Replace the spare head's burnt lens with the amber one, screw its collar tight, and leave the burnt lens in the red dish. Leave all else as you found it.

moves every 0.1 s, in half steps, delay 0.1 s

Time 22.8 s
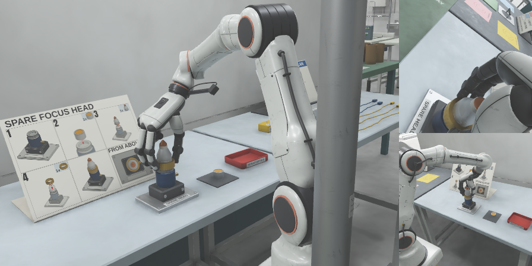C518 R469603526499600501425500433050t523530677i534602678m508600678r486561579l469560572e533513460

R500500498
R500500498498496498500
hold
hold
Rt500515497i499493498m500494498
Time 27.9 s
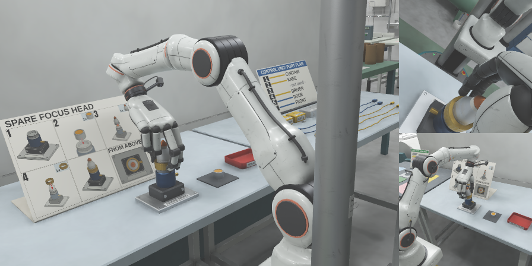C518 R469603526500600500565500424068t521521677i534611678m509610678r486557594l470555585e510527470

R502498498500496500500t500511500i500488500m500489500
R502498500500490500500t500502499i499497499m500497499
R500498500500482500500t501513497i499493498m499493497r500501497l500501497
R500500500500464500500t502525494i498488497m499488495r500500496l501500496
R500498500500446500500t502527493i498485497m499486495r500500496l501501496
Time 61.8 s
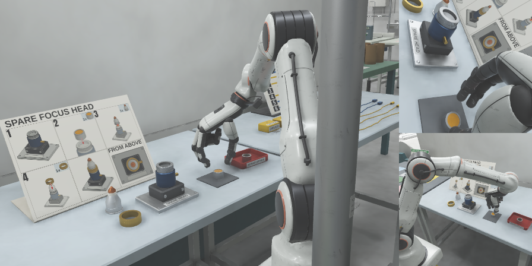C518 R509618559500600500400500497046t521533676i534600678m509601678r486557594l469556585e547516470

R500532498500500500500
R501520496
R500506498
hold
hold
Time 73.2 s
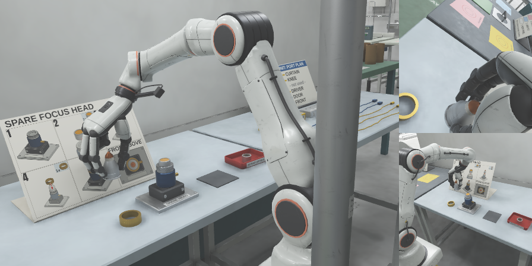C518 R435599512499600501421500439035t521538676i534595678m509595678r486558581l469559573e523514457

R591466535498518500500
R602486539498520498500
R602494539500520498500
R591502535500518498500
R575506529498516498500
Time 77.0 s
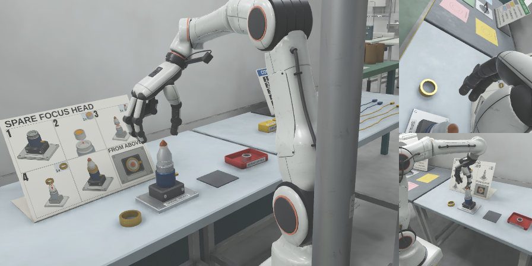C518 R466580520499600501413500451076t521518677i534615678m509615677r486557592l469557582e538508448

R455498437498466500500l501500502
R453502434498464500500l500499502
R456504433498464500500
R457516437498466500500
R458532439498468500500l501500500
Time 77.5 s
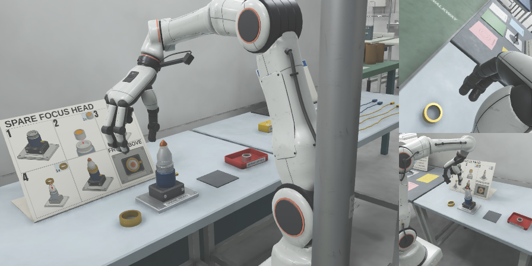C518 R454581503500600501433501426076t521518677i534615678m509615677r486557594l469556584e533508448

R466558449498472502500
R477580464498480502500
R490596481
R497598493
R502596498500500502500
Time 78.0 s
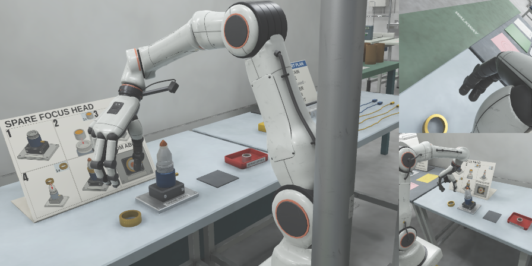C518 R447601493501600500448501415076t521518677i534615678m509615677r486557594l470556584e526510450

R504588499
R504570499
R504548501
R504522501
hold
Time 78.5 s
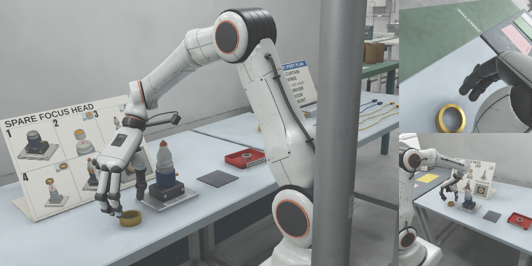C518 R447620493501600500448500415076t521518677i534615678m509615677r486557594l470556584e522513454

hold
hold
hold
R502516498
R502532498
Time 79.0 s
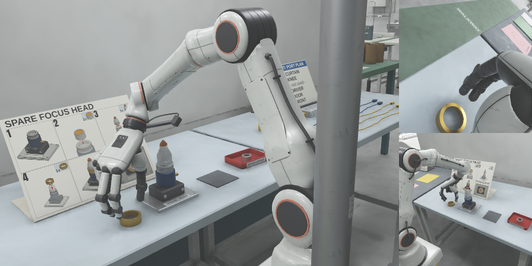C518 R447620494500600500448500415076t521518677i534615678m509615677r486557594l470556584e522513454

R502540498
R502534498
R502518498
R502504498
hold
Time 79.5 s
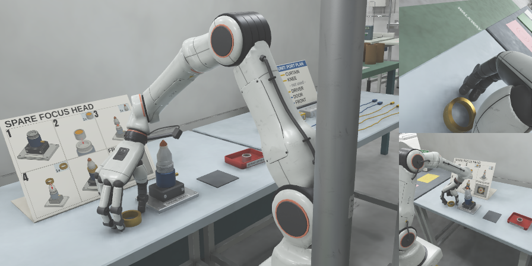C518 R447628493500600500448500415076t521518677i534615678m509615677r486557594l470556584e520515457

hold
Rt500506500i500494500m500495500
Rt500511500i500489500m500489500
Rt500512500i500488500m500489500
Rt500510500i500487500m500489501
Rt500509500i500494500m500489501
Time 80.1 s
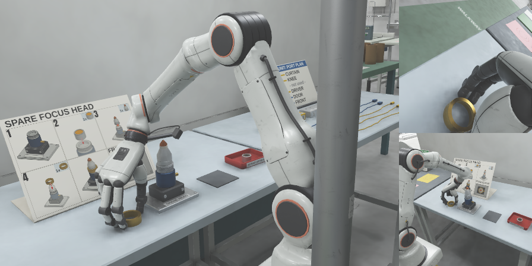C518 R447628493500600500448500415057t521527677i534605678m509605677r486557594l470556584e520515457

Rt501503499i499497499m500499499r500500499
R502500500t502515497i498494498m499497497r500501496l500500497
Rt502526494i498488497m499492496r500500496l501500496
R502490500t502527494i498486497m500489497r500500496
R500474498t502528493i498483496m500486496r500500496l501501496
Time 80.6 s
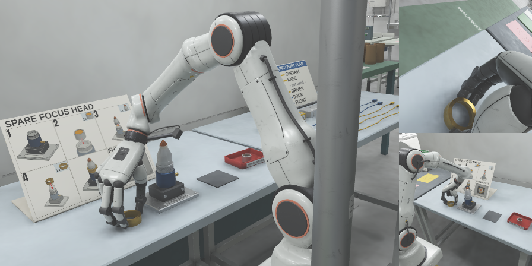C518 R447628493500600500448500415051t521530676i534602678m508602677r486557591l470556582e520515457

R500452498r500500496
R502430500r500501496l500501497
R502410500r500501496l500501497
R502396500
R500390500r499501496l500501497
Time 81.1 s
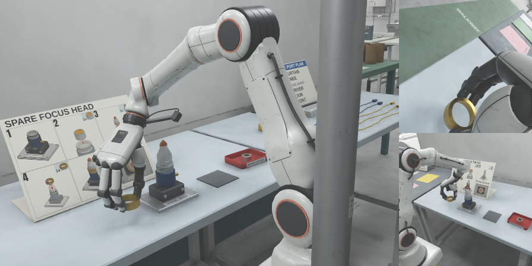C518 R447614493500600500448500415050t521531676i534602678m509601677r486557585l470557576e524512452

R502388502
R508396510
R519402527498502500500r500502498l500501498
R535424547498504500500
R550448569498506498500
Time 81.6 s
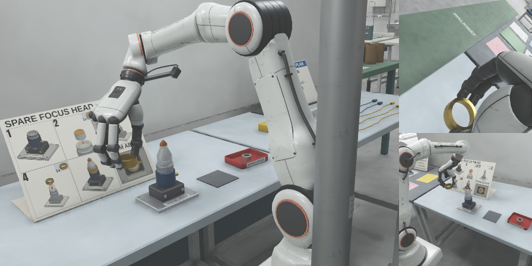C518 R449586496499600501448500415050t521531676i534602678m509601677r486559581l469559573e529510449

R558474581498508498500r499502499
R562490588498508498500
R561498583500508498500
R555502574500508498500
R543506557
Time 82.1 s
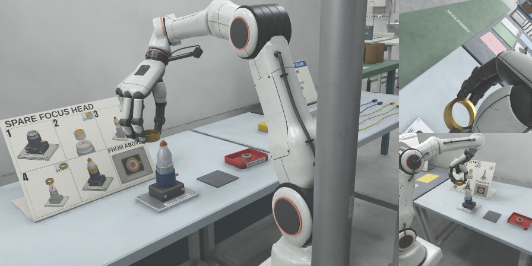C518 R463578517499600500442499418050t521531676i534602678m509601677r485561579l469559572e530512458

R527512535500502498500
R513512515
R507506506
hold
hold
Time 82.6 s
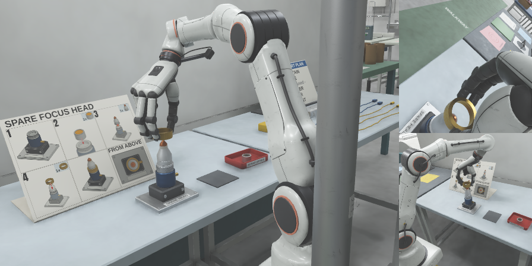C518 R469580526499600499440499420050t521531676i534602678m509601677r485561579l469559572e531515463

hold
R501516496
R503534497
R503552497
R502558498502500500500
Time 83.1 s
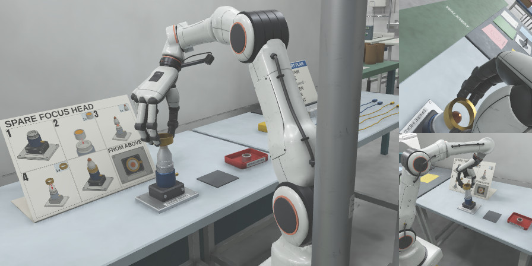C518 R470586526500600500440500420050t521531676i534602678m509601677r485561579l469559572e530515463

R502552498
R503538497
R503530497
R502528498
R502526500
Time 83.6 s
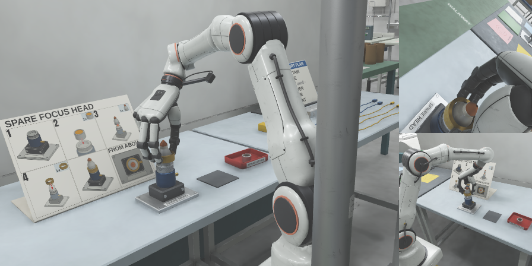C518 R470598526500600500440500420050t521531676i534602678m509601677r485561579l469559572e530515464

R502522498
R503514497
hold
R502500498
hold
R502500498500502500500
R502500498500508500500
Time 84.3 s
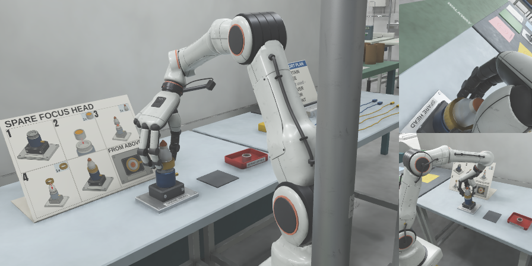C518 R470602526500600500440500420050t520531676i534601678m508601677r485561579l469559572e530516465

R500500500500518500500
R500500498500534498500
R502500498502550500500
R502500498502568500500
R503500497502584500500
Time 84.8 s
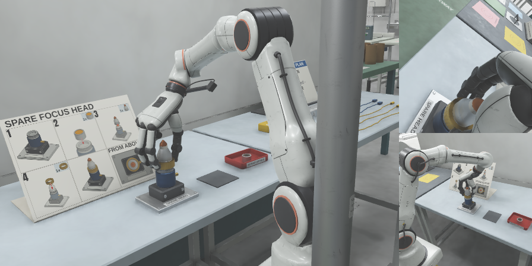C518 R469602526501600500422500437050t520530676i534601678m509601677r485561579l469559572e533513460

R503500497504588501500
R503500497503588503500
R503500497503580503500
R503500497504574501500
R503500497504566499500
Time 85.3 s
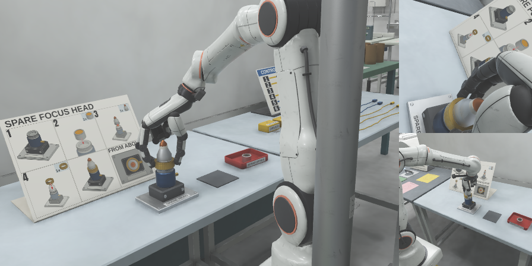C518 R470603526500600498401500510050t520530676i534601678m509601677r485561579l469559572e543505439

R503500497504558499500
R503500497504550499500
R503500495504546499500
R501500496502540500500
R501500496502536500500
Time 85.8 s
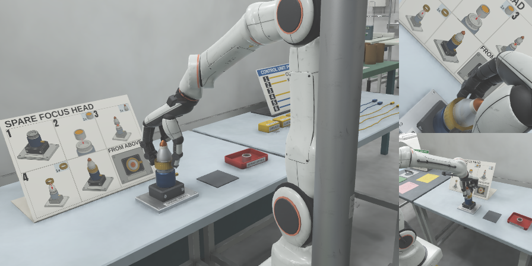C518 R470603525500600500420500560050t520531676i534601678m509602677r485561579l469559572e548504426

R501498496502536498500
R501498496500534498500
R501500496500532500500
R499500496500532500500
R499498496500534498500t505528493i498484497
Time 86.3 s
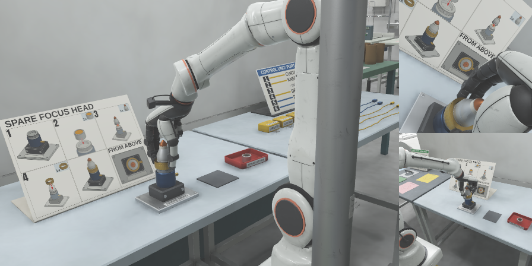C518 R470603525500600500444500583050t519531676i534601678m509602677r485561579l469559572e550504423

R499498496500538498500
R499500496500544498500
R499500496500552498500
R499500496500562498500
R497498495500574498500
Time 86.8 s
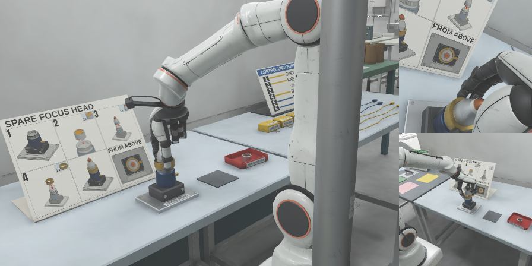C518 R470603525500600500480500598050t520531676i534602678m509602677r485561579l469559572e549504424

R497498497500584498500
R496498499500590498500
R496498499498594498500
R498498500498596500500
R498498500498598500500
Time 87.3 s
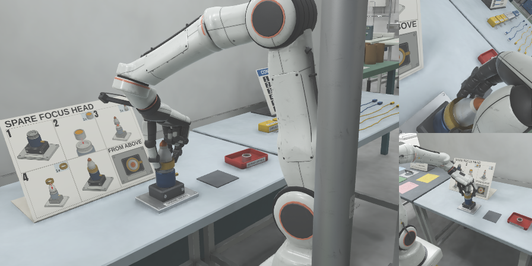C518 R470603525499600501556500583050t520531676i534602678m509602678r485561579l469559572e534506436

R498498502498600498500
R498498502498600498500
R498498502498602500500
R500498502500602502500
R500498502500602502500
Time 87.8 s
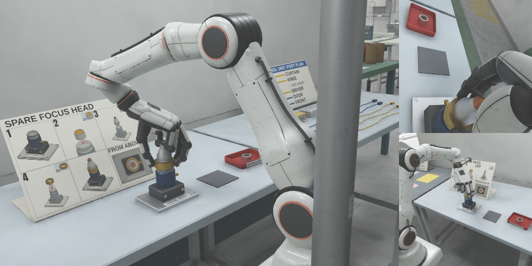C518 R469603525500600501600499504050t521531676i534602678m509602678r485561579l469559572e514517454

R500498500498602502500
R502498500498598502500
R502498500500582502500
R502498500500560502500
R502498500500534502500
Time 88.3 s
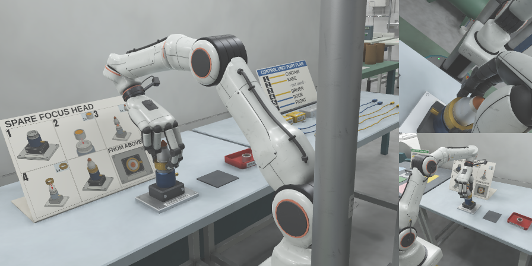C518 R469603525501600501565500424050t521531676i534602678m509602678r485561579l469559572e510527469

R500498500500512502500
hold
hold
Rt502515497i499490498m500492498
R502500500500498502500t500501500i500499500m500499500
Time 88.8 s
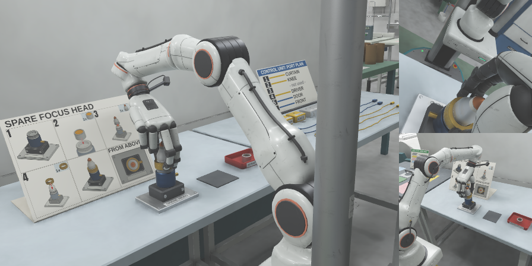C518 R469603526501600500553500415050t521531676i534602678m509602678r485561579l469559572e511528471

R502500500500494502500t500499500i500501500m500501500
R502500500500486500500t500499500i500501500m500501500
R500500500500468500500t500498500i500502500m500502500
R500500498500448500500t500498500i500502500m500502500
R500498498502426500500t500492500i499508500m500508500r500499502l500499502
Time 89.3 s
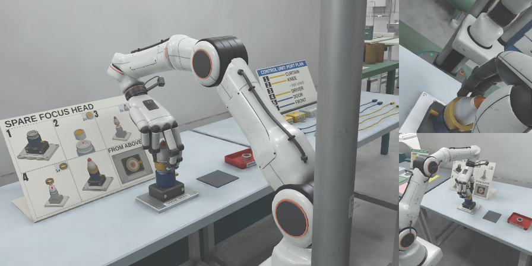C518 R469603526500600499567500426056t521529676i534606679m508605678r485561579l469559572e510528470

R500496498502408500500m500509499r500497509l501497508
R501496496500400500500m500505500r500498506l501498505
R501496496500398498500i500501499r501496506l502497505
R501496496502398498500r501497505l501498504
R499496496502398500500i500499500
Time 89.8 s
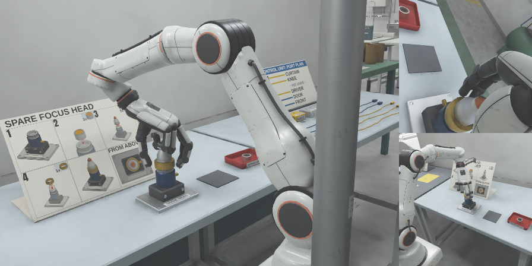C518 R469603525500600499600500505070t521521676i533613678m509613678r486556588l470555579e512518456

R501496496502398500500r500500503l500500503
R501496496502400500500
R501496496502402500500r499501502l500500502
R503496497502404500500l500501502
R505496497502406502500r500501502
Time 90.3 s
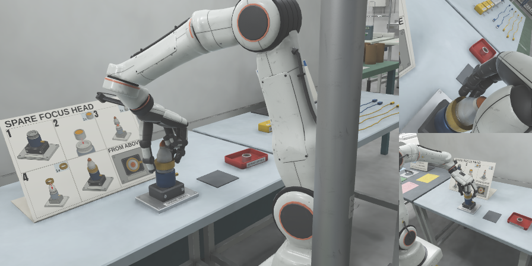C518 R469604525501600499554500584070t521521676i533612678m509613678r486556593l469555584e531507438

R505496497501408504500
R503496497501418504500l501500500
R503496497502428502500
R504496499502440502500
R504496501501450504500
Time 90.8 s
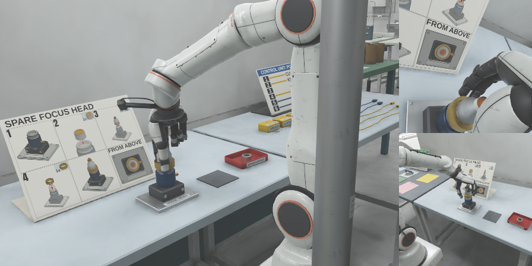C518 R469604525502600500479501598070t521521676i533612678m509613678r486557594l470556585e548504425

R503496503501456504500
R503496503502462502500
R504496501500466502500
R502496500500468502500
R502498502500468502500
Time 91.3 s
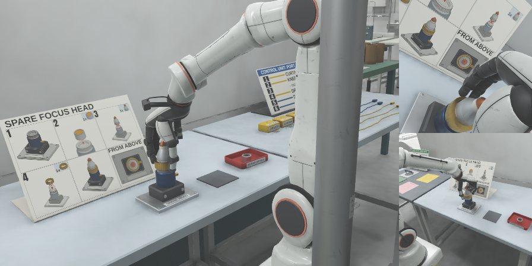C518 R470603525501600500443501582070t521521676i533612678m509613678r486557594l470556585e550504423

R502500500500468502500
R504500501500466502500
R502498500498464502500
R502498502498460502500
R502498502498456502500
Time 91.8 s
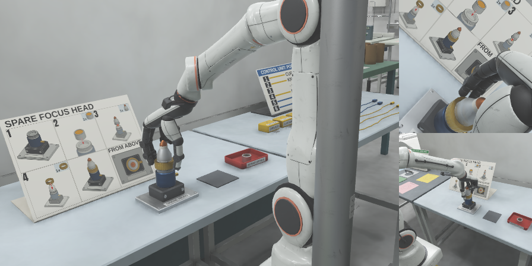C518 R470603525501600501419501559070t521521676i533612678m509613678r486557594l470556585e549504425

R502498500498450502500
R500498500498444502500
R502500502498436502500
R502500502498430502500
R502500502496422501500
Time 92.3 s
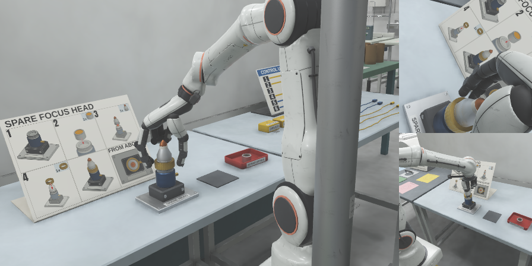C518 R470603525500600502400500509070t521521676i533612678m509613678r486557594l470556585e544505436

R500500500496416499500
R500500502496412499500
R500500500497412497500
R502500500495424497500
R500500500495440497500
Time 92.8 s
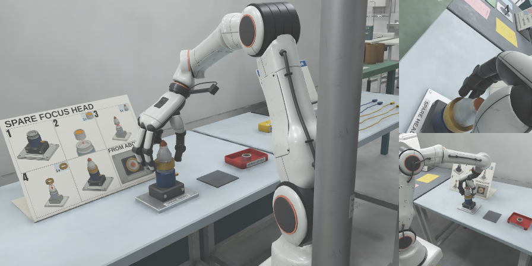C518 R469603526499600502424501435070t521521676i533612678m509613678r486557594l470556585e535511457

R500500500497466497500
R500500498497488497500
hold
hold
Rt500502501i500498500m500498500
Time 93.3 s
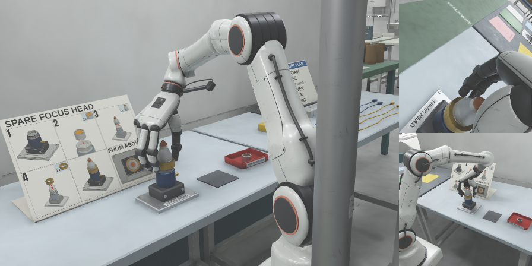C518 R469603526500600500440500420070t521521676i533612678m509613678r486557594l470556585e530516465

Rt500507501i500493500m500493500
R502498498500502500500t500512500i500488500m500488500
R502498498500504500500t500512500i500487500m500488500
R502498498500510500500t500506500i500498500m500493500
R502498498500518500500t501509498i499496498m500498498r500500498l500500498
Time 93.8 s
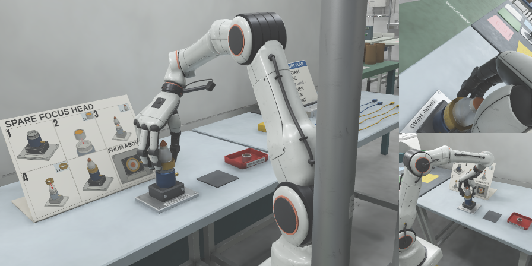C518 R469603526500600500438500422052t521529677i534602679m509602679r486557594l470556585e530516465

R502500498502534500500t502520495i499491497m500494497r500500496l500500496
R502498498502554500500t503528493i498486497m500489496r500500496l501500496
R503496497502574500500r500500496l501501496
R503496497502588500500t503528493i498483497m500487496r500500496l501501496
R503496495503592503500r500500496
